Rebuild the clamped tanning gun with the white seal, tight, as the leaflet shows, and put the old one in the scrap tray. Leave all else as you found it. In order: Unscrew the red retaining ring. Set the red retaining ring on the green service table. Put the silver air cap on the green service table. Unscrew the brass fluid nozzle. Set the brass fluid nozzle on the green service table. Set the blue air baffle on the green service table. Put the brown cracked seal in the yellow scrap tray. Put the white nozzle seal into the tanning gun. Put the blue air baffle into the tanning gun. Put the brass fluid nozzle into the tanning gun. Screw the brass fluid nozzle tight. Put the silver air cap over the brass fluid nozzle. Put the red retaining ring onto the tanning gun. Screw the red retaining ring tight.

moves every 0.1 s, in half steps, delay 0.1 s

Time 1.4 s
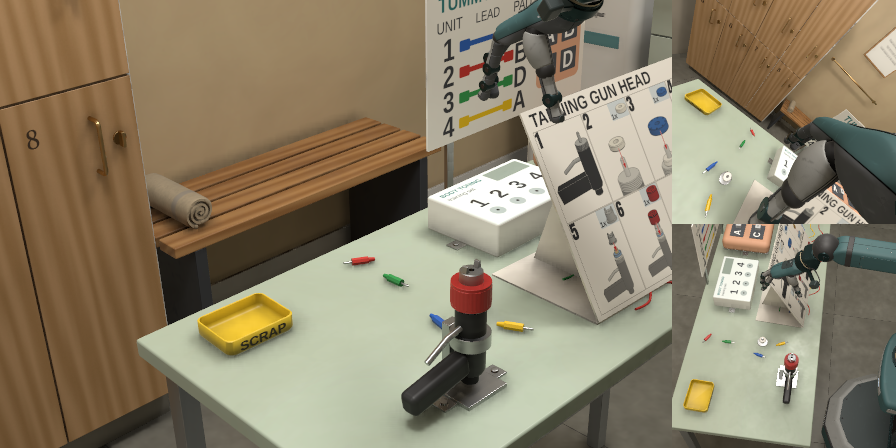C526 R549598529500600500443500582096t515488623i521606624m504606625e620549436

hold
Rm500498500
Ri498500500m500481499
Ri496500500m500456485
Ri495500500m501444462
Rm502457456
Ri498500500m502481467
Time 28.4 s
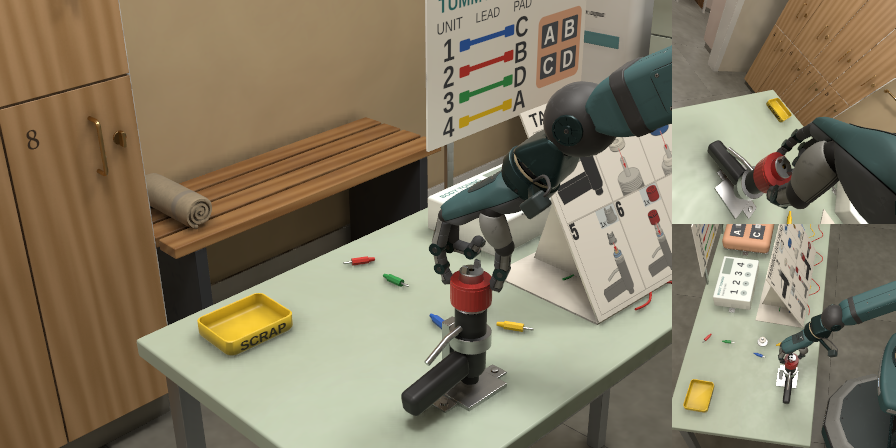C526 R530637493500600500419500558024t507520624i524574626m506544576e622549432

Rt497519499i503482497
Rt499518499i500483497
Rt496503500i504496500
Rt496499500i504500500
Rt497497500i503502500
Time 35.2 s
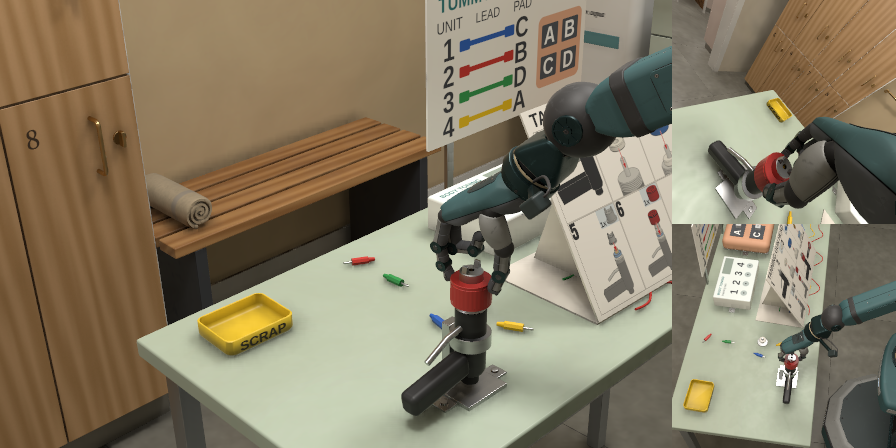C526 R530637492500600500418500558025t514519624i516576625m506543570e622549432

Rt493517498i507485497
Rt494518498i506484497
Rt496519499i504483497
Rt498519499i501483497
Rt495504500i505496500
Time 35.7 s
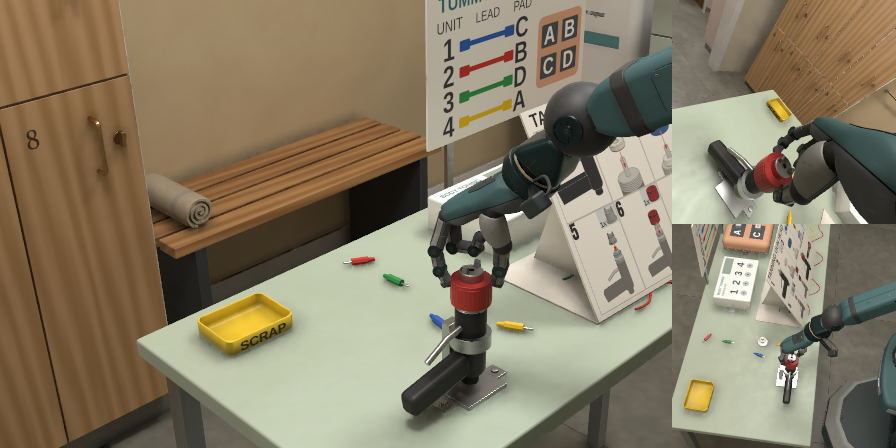C526 R530637493500600500419500558018t499524624i531571625m506543570e622549432

Rt496500499i505500500
Rt496498499i503502500
Rt501495500i499505500
Rt510491501i490509500
Rt520490501i482510500
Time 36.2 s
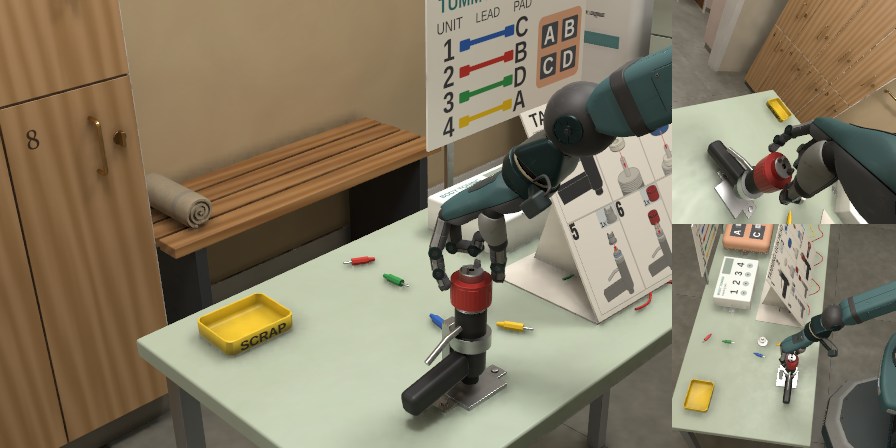C526 R530637493500600500419500558017t492525623i537571625m506543570e622549432

Rt522492500i479507500
Rt515498500i485501500
Rt507506499i493493499
Rt502513498i499486498
Rt501515498i501486498
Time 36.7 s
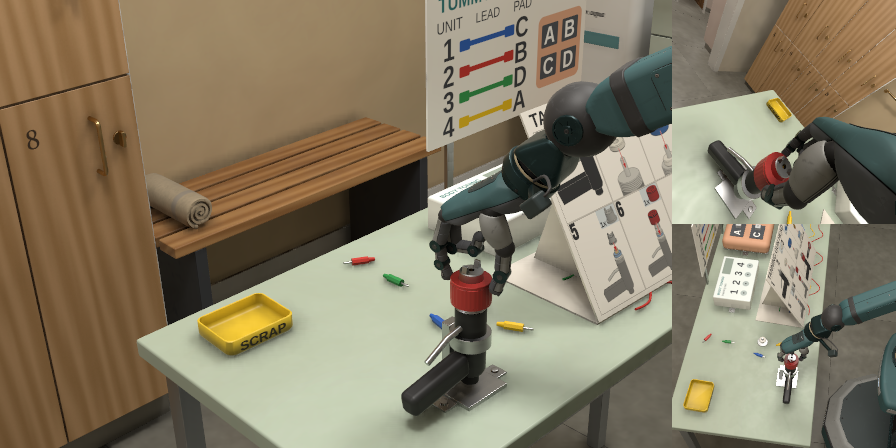C526 R530637493500600500418500558028t516517625i514578625m506543570e622549432

Rt498513498i503487498
Rt496513498i504487498
Rt494514498i506487498
Rt493515498i507486498
Rt493517498i508485497
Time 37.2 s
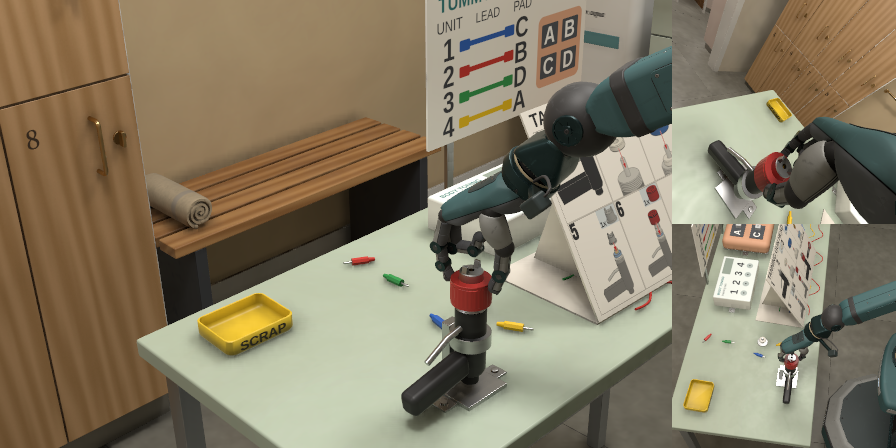C526 R530637492500600500418500558025t512519624i517576625m506543570e622549432

Rt494518498i507484497
Rt495519499i505483498
Rt498519499i502483497
hold
Rt496502500i504499500
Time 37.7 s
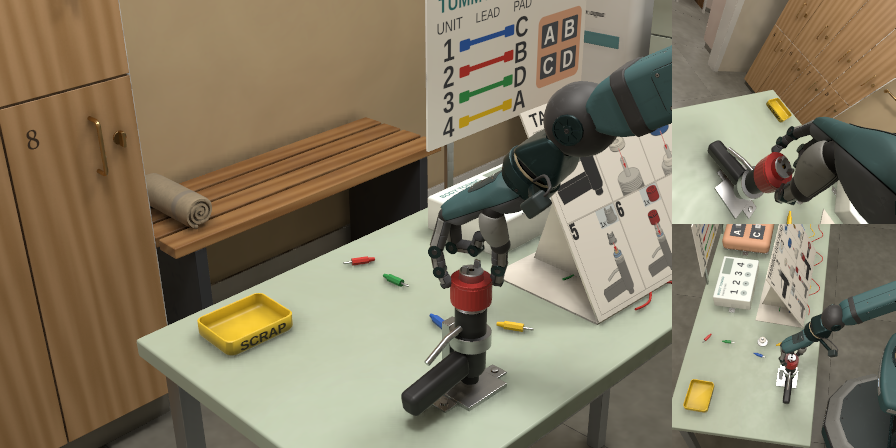C526 R530637493500600500419500558018t498524624i532571625m506543570e622549432

Rt496498499i504502500
Rt498496500i502504500
Rt506493500i494507500
Rt516490501i485510500
Rt522491500i479508500
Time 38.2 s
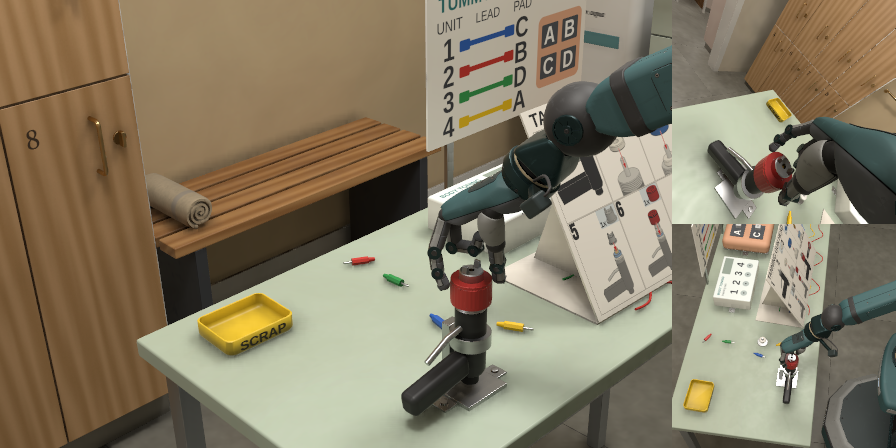C526 R530637493500600500419500558018t492524624i538571625m506543570e622549432

Rt518495500i482503500
Rt511503499i490496500
Rt504511499i497488499
Rt502515498i501485498
Rt497514498
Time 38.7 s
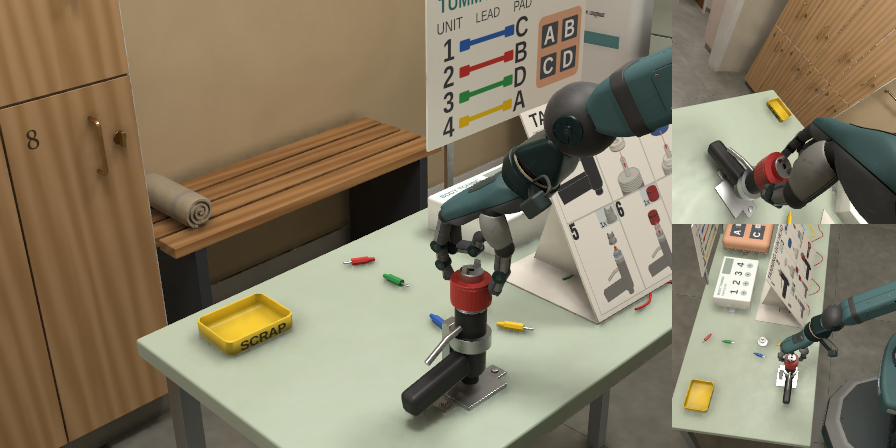C526 R530637493500600500418500558027t516518625i514577625m506543570e622549432

Rt496513498i503487498
Rt494514498i505487498
Rt494515498i507487498
Rt493516498i508486497
Rt493517498i507485497
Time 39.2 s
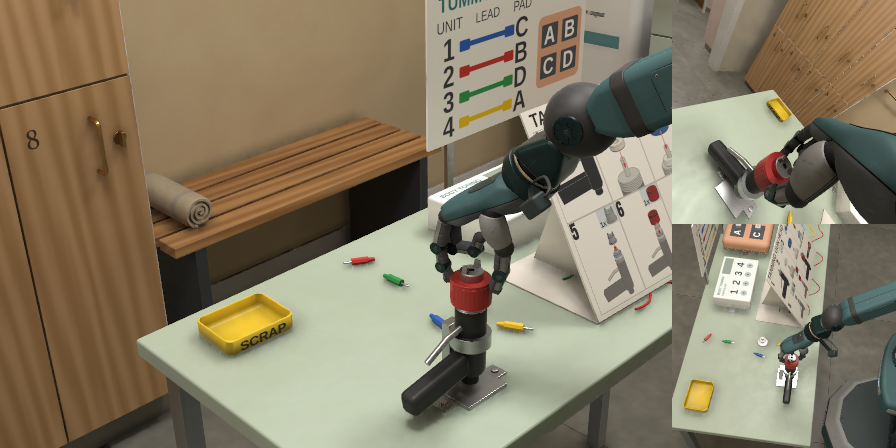C526 R530637492500600500419500558025t511519625i519575625m506543570e622549432

Rt494518498i505484497
Rt497519499i504484498
Rt499518499i501484497
Rt495503500i505497500
Rt495499499i504501500
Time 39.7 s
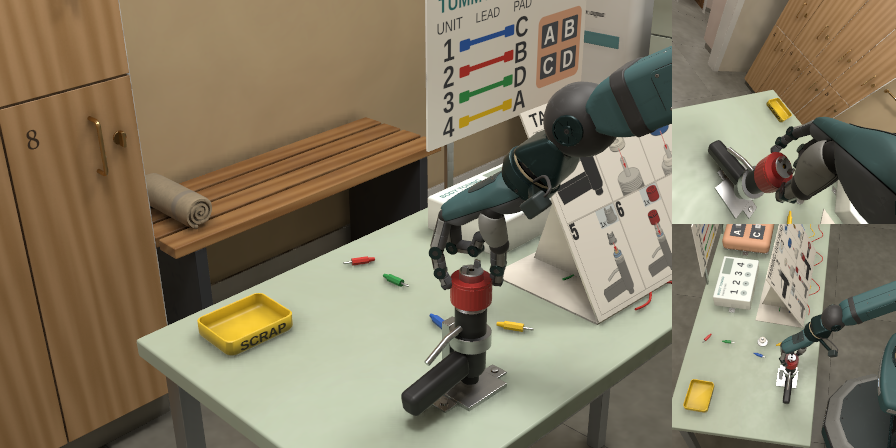C526 R530637492500600500418500558014t496526624i534569625m506543570e622549432

Rt496498499i503503500
Rt502494500i497506500
Rt512490501i488510500
Rt521490501i480510500
Rt521493500i480507500
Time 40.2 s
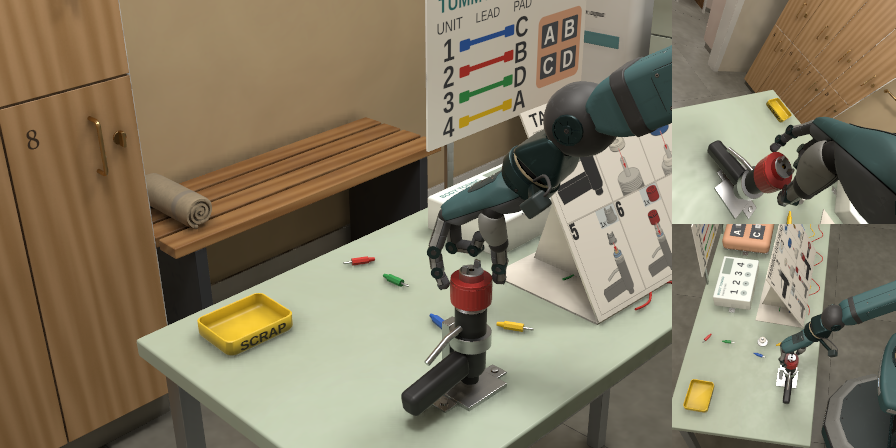C526 R530637493500600500418500558022t496522624i533574625m506543570e622549432

Rt514500499i487499499
Rt506508498i495491499
Rt502514498i500485498
Rt498514498i502486498
Rt497513498
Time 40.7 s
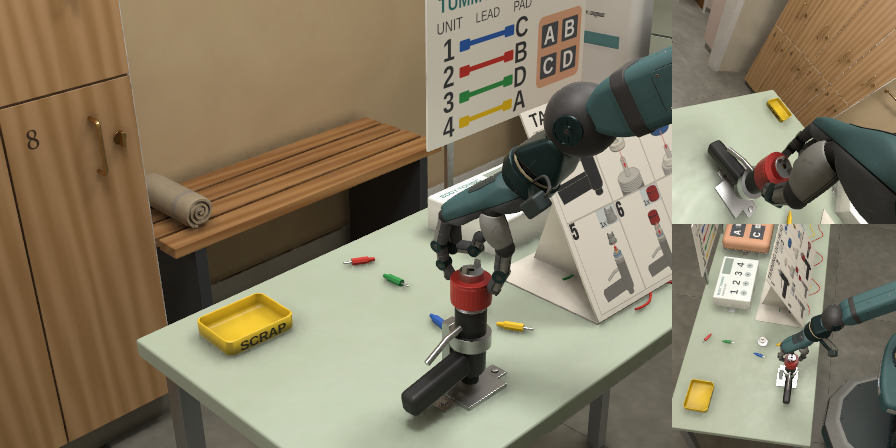C526 R530637493500600500418500558026t516519624i514576625m506543570e622549432

Rt495513498i504488498
Rt494514498i506487498
Rt493515498i508486498
Rt493517499i508485498
Rt494518499i507484498
